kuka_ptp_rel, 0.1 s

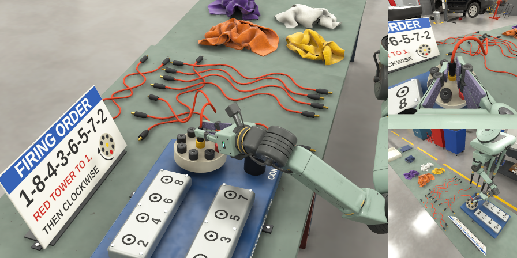R joints -107 54 54 107 76 74 37, 627 351 150, 86 -38 -34, -41 -91 -1, 15. Torso joints 618. Base. Camera 176 1351 911, 36 -74 -57, -90 -44 0

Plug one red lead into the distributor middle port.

GRIP(0.3)
